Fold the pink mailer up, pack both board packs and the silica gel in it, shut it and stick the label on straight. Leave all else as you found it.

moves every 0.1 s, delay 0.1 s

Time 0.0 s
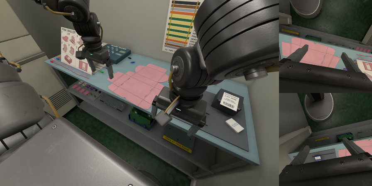C546 R526582291500600500413500550110e585500276 L453582360500600500413500550110e404491325 E530547

hold
B500500502
B500500507
B500500516
B500500524
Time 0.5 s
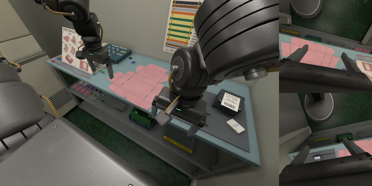C546 R526582291500600500413500550110e585500276 L453582360500600500413500550110e405491326 E530547

L498500500 B500500532
B500500539
B500500546
B500500552
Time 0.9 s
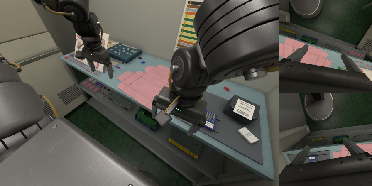C546 R526582291500600500413500550110e586500275 L453582360500600500413500550110e406491327 E530547

L499500499 B500500559
R499500500 B500500564
B500500569
B500500574
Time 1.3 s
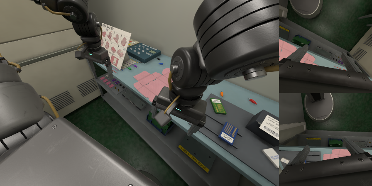C546 R526582292500600500413500550110e587500274 L453582360500600500413500550110e407491327 E530547

B500500577
B500500580
B500500583
B500500586
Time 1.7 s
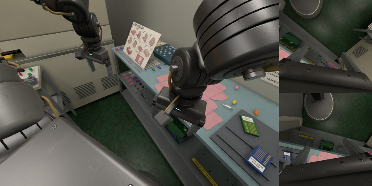C546 R526582292500600500413500550110e587500273 L453582360500600500413500550110e407491328 E530547

L499499499 B500500586
B500500586
R500499499 B500500587
B500500584
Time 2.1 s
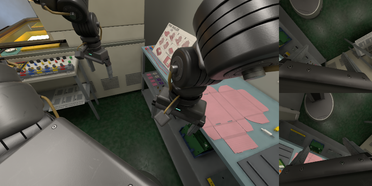C546 R526582292500600500413500550110e587500273 L453582360500600500413500550110e407491328 E530547

B500500583
B500500581
B500500578
B500500572
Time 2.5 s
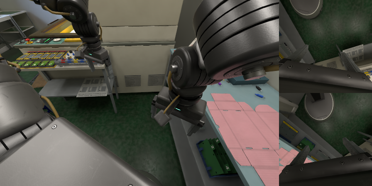C546 R526582291500600500413500550110e587500274 L453582360500600500413500550110e407491327 E530547

L501500500 B500500568
B500500563
B500500557
B500500550
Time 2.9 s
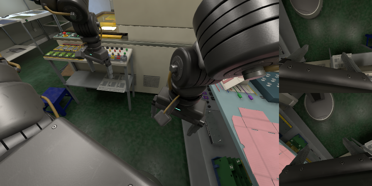C546 R526582291500600500413500550110e586500274 L453582360500600500413500550110e406492327 E530547

B500500545
B500500537
R501500499 L501500500 B500500529
L502500500 B500500522
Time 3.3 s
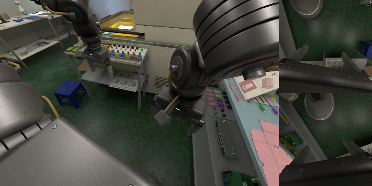C546 R526582291500600500413500550110e586500275 L453582360500600500413500550110e405492326 E530547

B500500514
R502500500 L502499500
B504500501
R501500500 B513500500
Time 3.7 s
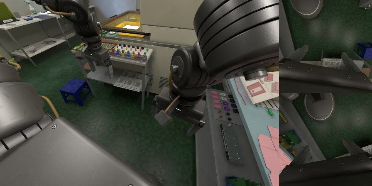C546 R526582291500600500413500550110e585500276 L453582360500600500413500550110e404491325 E530547

B524500500
B535500499
B544500499
B552500499
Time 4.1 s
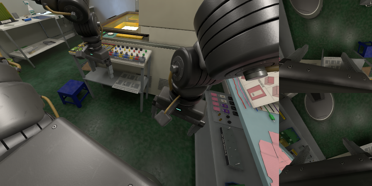C546 R526582292500600500413500550110e584500275 L453582360500600500413500550110e403491324 E530547

B558500499
B564500499
B567500500
B570500500
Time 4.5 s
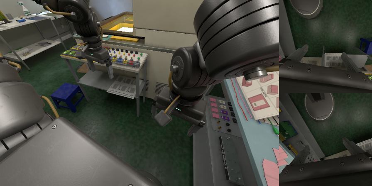C546 R526582292500600500413500550110e584500274 L453582360500600500413500550110e403491323 E530547

B571500500
B569500499
B567500499
B562500499
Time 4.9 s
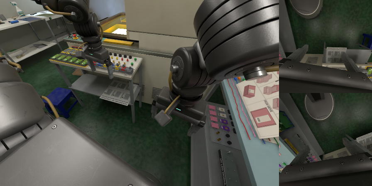C547 R526582291500600500413500550110e583500273 L453582360500600500413500550110e402491322 E530547

B557500500
B548500500
B540500500
B530500500
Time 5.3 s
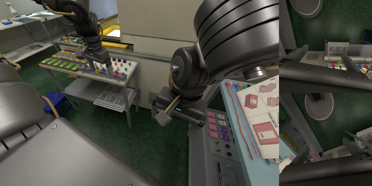C547 R526582291500600500413500550110e584500274 L453582360500600500413500550110e403491323 E530547

B521500500
B511500500
B503500497
B499500492
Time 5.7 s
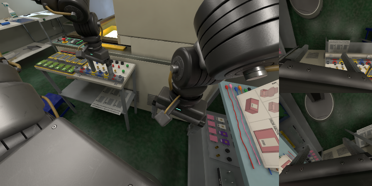C547 R526582291500600500413500550110e585500276 L453582360500600500413500550110e404491325 E530547

B499500485
B500500478
B500500471
R502501501 L502501501 B500500464
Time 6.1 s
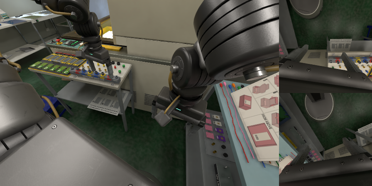C546 R526582291500600500413500550110e585500276 L453582360500600500413500550110e404491325 E530547

R501500499 L502500500 B500500458
B500500452
B500500446
B500500441
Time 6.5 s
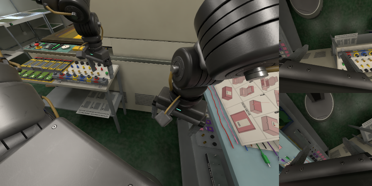C546 R526582291500600500413500550110e584500278 L454582360500600500413500550110e403491324 E530547

R501500500 B500500436
B500500431
R501500499 L501499499 B500500427
B500500422
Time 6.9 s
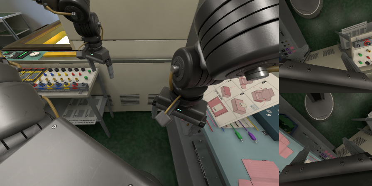C546 R527582291500600500413500550110e584500279 L454582360500600500413500550110e402491323 E530547

B500500420
B500500417
B500500415
B500500413
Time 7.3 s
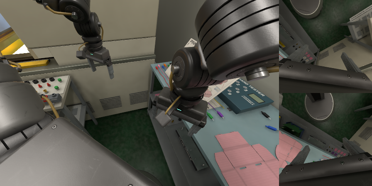C546 R527582291500600500413500550110e584500279 L454582360500600500413500550110e402491322 E530547

B500500412
B500500413
B500500413
B500500415
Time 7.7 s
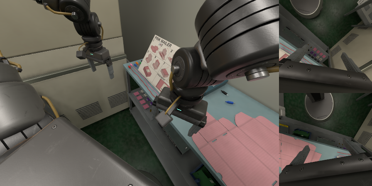C546 R527582291500600500413500550110e584500279 L454582360500600500413500550110e401491322 E530547

B500500415
B500500417
B500500419
B500500424
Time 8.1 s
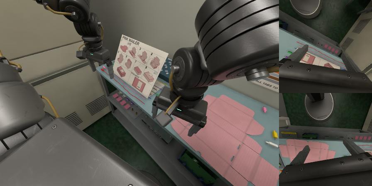C546 R527582291500600500413500550110e584500279 L454582360500600500413500550110e402491323 E530547

B500500428
B500500432
B500500437
B500500441
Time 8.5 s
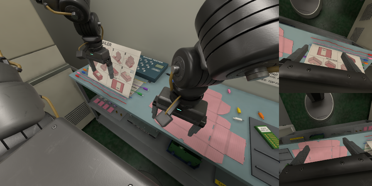C546 R527582291500600500413500550110e584500278 L454582360500600500413500550110e402491323 E530547

B500500447
B500500452
L499500500 B500500458
R499500500 B500500465
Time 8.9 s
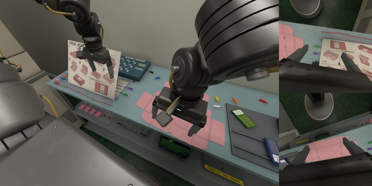C546 R527582291500600500413500550110e585500278 L454582360500600500413500550110e403491324 E530547

L499500499 B500500472
L499500499 B500500479
B500500486
R499499500 L498500500
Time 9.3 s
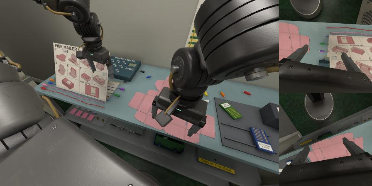C546 R526582291500600500413500550110e585500277 L453582360500600500413500550110e404491325 E530547

hold
hold
hold
hold
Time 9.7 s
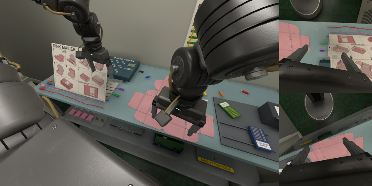C546 R526582291500600500413500550110e586500276 L453582360500600500413500550110e405491325 E530547

hold
E496500
E477500
E446501
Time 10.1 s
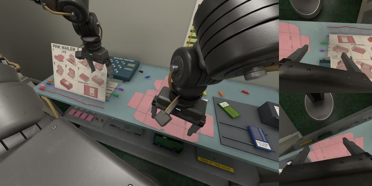C546 R526582292500600500413500549110e585500277 L452582360500600500413500549110e403491325 E530547

E412501
E388501
E381501
E393501
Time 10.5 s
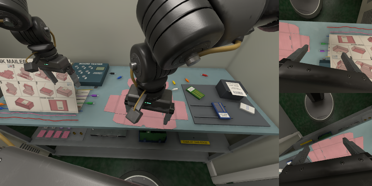C547 R503582297500600500401500516110e563500303 L410582335500600500401500516110e377491285 E509547

E422501
hold
hold
hold
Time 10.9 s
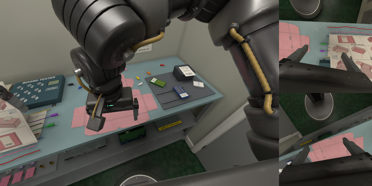C547 R481582294500600500401500484110e537500320 L381582300500600500401500484110e366491243 E491547

hold
hold
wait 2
B500500505
B500500519
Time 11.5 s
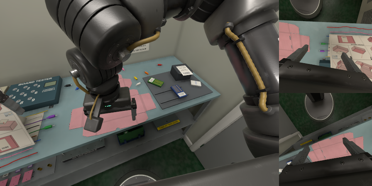C547 R480582294500600500402500482110e535500320 L380582299500600500402500482110e365491241 E490547

B500500536
L498500498 B500500546
R498500498 B500500545
B500500530
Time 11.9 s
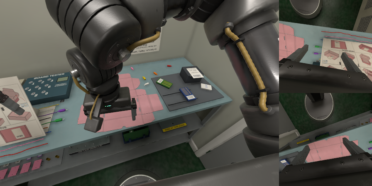C547 R481582294500600500402500482110e537500319 L380582299500600500402500482110e366491243 E490547

hold
L504499502
R503500502
L501500501
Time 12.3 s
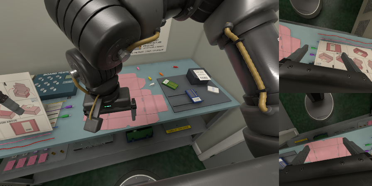C547 R480582293500600500402500482110e535500320 L380582299500600500402500483110e365491240 E490547

hold
hold
hold
hold
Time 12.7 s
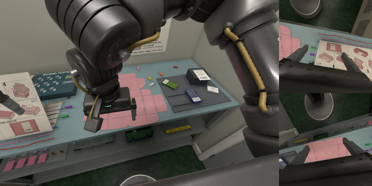C547 R481582294500600500402500482110e536500320 L380582299500600500402500483110e366491241 E490547

hold
hold
hold
hold
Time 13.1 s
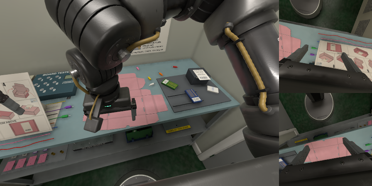C547 R480582294500600500402500482110e535500320 L380582299500600500402500482110e365491241 E490547

L500499499
L498498498501499500500
L496498497501498499500
L494497495502498498500
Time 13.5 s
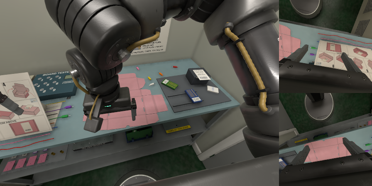C547 R480582294500600500402500482110e535500320 L379581298500600501402500481110e364492239 E490547

L492496493502498498500e495502484
L491496491503497498500e495503480
L491496490503496497500e493505477
L490496489504496496500e491508474
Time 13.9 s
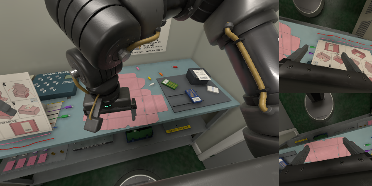C547 R480582294500600500402500482110e535500320 L377580296503600504402504478110e363492234 E490547

L489496488504496496500e490510472
L490498487505496495500e489513470
L492500486505496494500e488517469
L494501486506496493500e488520468
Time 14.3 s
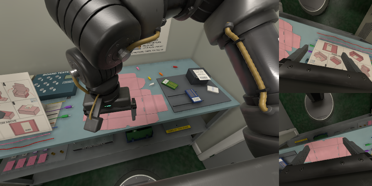C547 R480582294500600500402500482110e535500320 L373579291509599511404512473110e359497223 E490547

L496503487506497492500
L498505489506498492500
L501507491506499491500
L505508494506500490500e488532478
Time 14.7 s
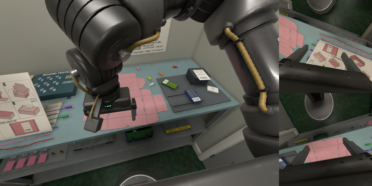C547 R480582294500600500402500482110e535500320 L371580286519596519407525471110e354507211 E490547

L509509496507501489500e488537481
L513510499507503489500e488539485
L517510503507505489500e487542491
L521509507507507489500e487543498
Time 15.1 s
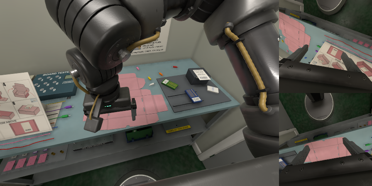C547 R480581294500600500402500482110e535500320 L376584285536589528412543478110e347525202 E490547

L525508510508508489500e489543504
L528506512508510490500e490542510
L531503514507511491500e491538518
L534500516507513492500e492534525
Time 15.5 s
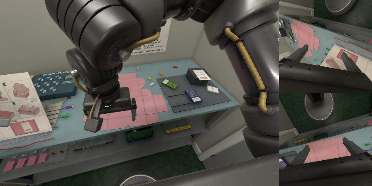C547 R480582294500600500402500482110e535500320 L385587289550581532417555492110e344538203 E490547

L536498517507515494500
L537495517508516495500
Re500500500 L538493516508516496500e497518536
L538490514507517498500e498510538
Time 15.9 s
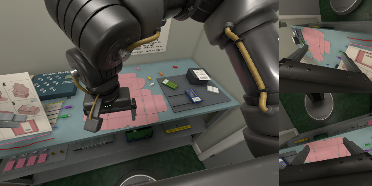C547 R480582294500600500402500482110e535500320 L399586295562573528422561514110e341550215 E490547

L538488513507518500500e500502541
L538487512507518502500e502499544
L534487510507517503500e505494540
L532486507506516505500e505488540
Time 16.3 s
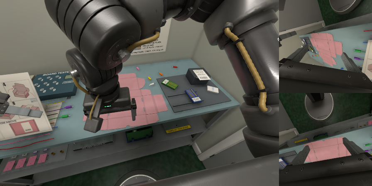C547 R480582294500600500402500482110e535500320 L413582300568571519428558538110e341553231 E490547

L528486505506515506500e507482536
L526487503506515507500e508481535
L523488502505514507500e510477531
L520489501505513508500e510475527
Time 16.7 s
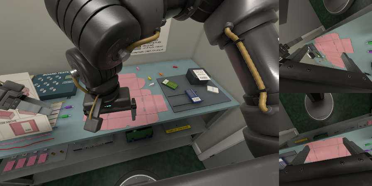C547 R480582294500600500402500482110e535500320 L424577302564576511434548557110e344547246 E490547

L516489500505511509500e511473523
L514490499504510509500e513471521
L511491499503509509500e512471517
L509492499503508509500e512471514
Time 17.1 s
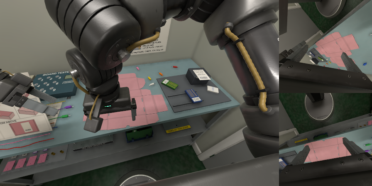C547 R480582294500600500402500482110e535500320 L431573302556583506438537569110e348536255 E490547

L507493499504507509500e511474511
L505494499503506508500e511476509
L503495499503505507500e510479506
L502495499502504506500e509482505
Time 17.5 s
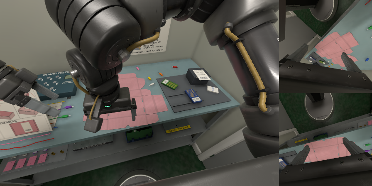C547 R480582294500600500402500482110e535500320 L433570302547588505441527576110e352526260 E490547

L502496500502503505500e507485503
L501497500501502504500
L501497500501502503500
hold
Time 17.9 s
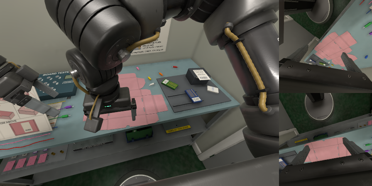C547 R480582294500600500402500482110e535500320 L433569302541591505443521579110e355520262 E490547

hold
hold
R500504511500513503460e510496501
R501509523500527505460e519499506
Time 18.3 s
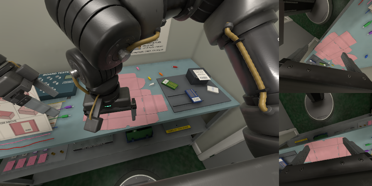C547 R480582294500600500401500483110e535500320 L434568302540591505443520580110e356519262 E490547

R503512532499535507460e524499507
R504512532498535507460e523505510
R504512532499535506460
R504513531499535506460
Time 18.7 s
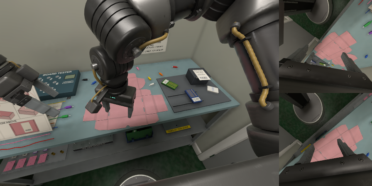C547 R481586306491600501405492529069e543500322 L434568302540591505443520580110e356519262 E490547

R505513532498534506460
R506513533498535506460 L502502502500501500480
R508514534498535505467 L517514515499505500500
R509514534498535505500 L532528529498510499500
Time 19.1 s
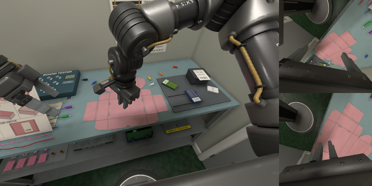C547 R483592318485599504430486570011e551507329 L434569302540591505444520580110e356519263 E490547

R510514535498535506500 L540538538498513499500e533510556
R511516535498535506500 L540542541499513500500e536512554
R512516534498535505500 L539544540501512501500
R512515533498535505500 L537545537502510502500
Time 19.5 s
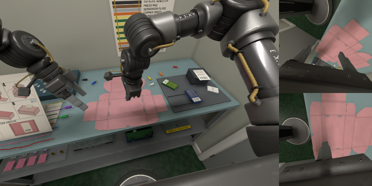C547 R487598332481598509471486595000e558515333 L449584317541591495458523588090e367522281 E490547

R513515533498535505500 L534546537504509503500
R514517533498535505500e513514505 L532549538506510504500
R516518534498535505500e513515505 L531550539508511505500
R517517533499535505500 L530550539509511506500
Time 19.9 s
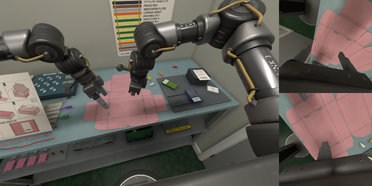C547 R492604345480597515520489597000e565522336 L462602332536593495470517594090e384530300 E490547

R519517533499535505500 L529551539511512508500
R520518532500535505500 L526548536511512508500e548519524
R521518533500535505500 L517532525508508505500e532511514
R522517531500535505500 L506512511505503502500
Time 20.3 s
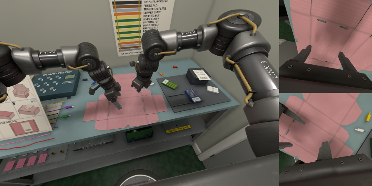C547 R500611358483596523563493577000e569529338 L473622346526597501485503599090e403538311 E490547

R522515531500535505500 L500501502
R522516529501534505500
R523518528501532505500
R523520525501529504500
